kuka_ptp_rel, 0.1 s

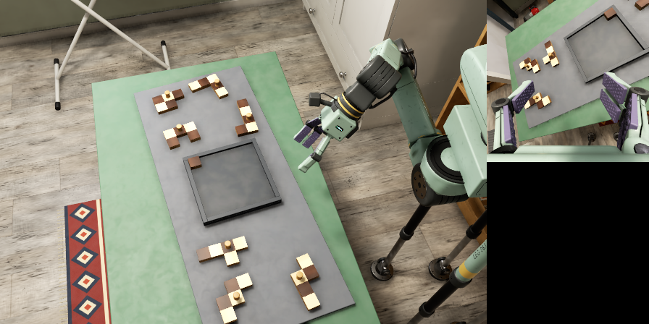R joints 84 97 -35 132 -69 92 72, 570 -40 233, 59 22 -78, -13 -92 -36, 100. Torso joints 581. Base. Camera 736 594 1163, -2 -55 -83, -100 5 -1

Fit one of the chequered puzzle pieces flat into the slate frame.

PTP_REL {A1 1.23, A2 -0.84, A3 -1.80, A4 -0.63, A5 -2.87, A6 0.34, A7 -2.32}
GRIP(60.0)
